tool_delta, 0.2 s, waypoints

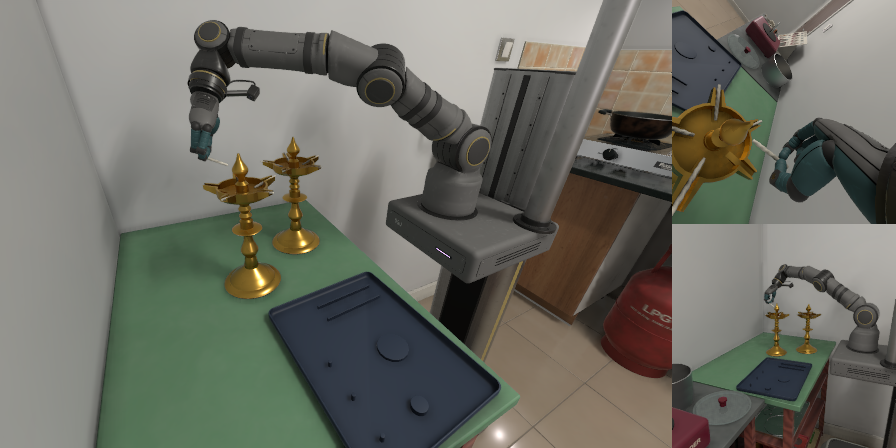R -239 174 550, -21 98 -3, 11 0 -99, 0, tips 15 32 90, 16 45 91, 5 37 55. Base. Camera 467, 2 48 88, 100 -4 0

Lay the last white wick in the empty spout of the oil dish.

R500493523500497500501t500503499i501496498m500500500 B500500500
